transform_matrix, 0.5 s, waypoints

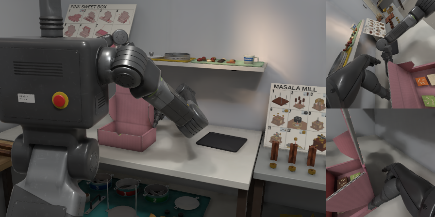R 516 -186 77, -31 48 -82, 85 53 0, 74, tips 17 -15 122, 15 106 124, 6 44 74, -10 40 66, -21 39 60. L 514 -165 271, 14 -4 -99, -10 99 -5, 96, tips 14 12 123, 21 -101 126, 4 -106 125, -12 -107 122, -28 -104 102. Base. Camera -905 -477 536, 95 15 -26, 17 -99 2
right matrix: -0.433 0.848 -0.306 0.516 0.697 0.530 0.483 -0.186 0.572 -0.004 -0.820 0.077; gripper: 0.074; thumb: 0.017 -0.015 0.122; index: 0.015 0.106 0.124; middle: 0.006 0.044 0.074; ring: -0.010 0.040 0.066; little: -0.021 0.039 0.060
left matrix: -0.984 -0.103 0.143 0.514 -0.109 0.993 -0.037 -0.165 -0.138 -0.052 -0.989 0.271; gripper: 0.096; thumb: 0.014 0.012 0.123; index: 0.021 -0.101 0.126; middle: 0.004 -0.106 0.125; ring: -0.012 -0.107 0.122; little: -0.028 -0.104 0.102
base: 0.000 0.000 0.000

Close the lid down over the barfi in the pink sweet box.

right matrix: -0.433 0.849 -0.303 0.515 0.700 0.529 0.481 -0.185 0.568 -0.004 -0.823 0.072; gripper: 0.060; thumb: 0.013 -0.010 0.124; index: 0.015 0.106 0.123; middle: 0.006 0.044 0.073; ring: -0.010 0.040 0.065; little: -0.022 0.039 0.059
left matrix: -0.950 -0.288 0.120 0.451 -0.295 0.954 -0.048 -0.145 -0.100 -0.081 -0.992 0.252; thumb: 0.015 0.012 0.123; index: 0.021 -0.105 0.124
